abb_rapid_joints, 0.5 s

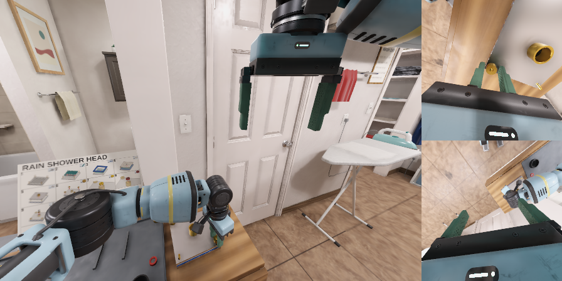R joints 154 21 -87 76 -52 115 -115, 419 -106 487, 0 0 -100, 0 100 0, 110. L joints 105 8 -94 77 84 -84 15, 515 -7 47, 0 0 -100, 81 58 0, 30. Torso joints 452. Base. Camera 179 3 546, 93 3 -36, 3 -100 0
T_ROB_R: MoveAbsJ [154.1,20.9,-87.3,76.4,-52.4,114.6,-114.9], vmax, fine, tool0;
T_ROB_R: g_MoveTo 110.0;
T_ROB_L: MoveAbsJ [104.5,8.0,-93.6,77.2,84.4,-84.2,15.4], vmax, fine, tool0;
T_ROB_L: g_MoveTo 30.4;
Set_torso [452.0];
Set_base [0.0,0.0,0.0];

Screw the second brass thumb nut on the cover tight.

T_ROB_R: MoveAbsJ [153.9,21.0,-87.4,76.6,-52.4,114.5,-114.9], vmax, fine, tool0;
T_ROB_L: MoveAbsJ [103.6,8.0,-92.7,77.0,83.6,-84.9,82.5], vmax, fine, tool0;
Set_torso [453.0];
